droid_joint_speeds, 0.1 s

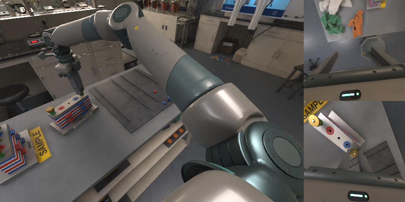R joints 108 14 -126 55 123 -75 163, 778 -162 138, 0 0 -100, 75 -66 0, 29. L joints 136 68 -94 120 -53 113 -120, 385 379 380, -1 -1 -100, 0 -100 1, 128. Torso joints 699. Base. Head -43 42. Camera 116 -55 570, 54 -51 -68, -69 -73 0

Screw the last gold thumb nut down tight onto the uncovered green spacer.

[0.00, 0.00, 0.00, 0.01, -0.01, 0.00, 0.01, 0.66, 0.00, 0.00, 0.00, 0.00, 0.00, 0.00, 0.00, 0.00, 0.000, 0.000, 0.000, 0.00, 0.00, 0.00]
